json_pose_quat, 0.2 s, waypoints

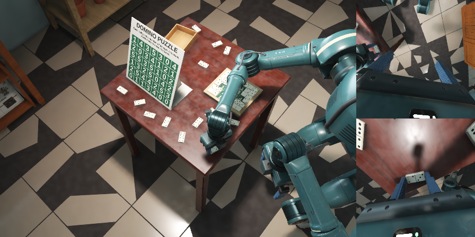R 500 -95 737, 0 0 -100, -94 -34 0, 47. L 395 131 960, 0 0 -100, 0 100 0, 110. Base. Camera 690 407 1879, -6 -50 -86, -98 18 -4
{"right": {"position": [0.500, -0.095, 0.737], "rotation": [0.001, -0.817, 0.576, 0.001], "gripper": 0.047}, "left": {"position": [0.395, 0.131, 0.960], "rotation": [0.000, 0.000, 1.000, 0.000], "gripper": 0.110}, "base": [0.000, 0.000, 0.000]}

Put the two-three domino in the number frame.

{"right": {"position": [0.500, -0.095, 0.744], "rotation": [0.001, -0.818, 0.575, 0.000], "gripper": 0.040}}
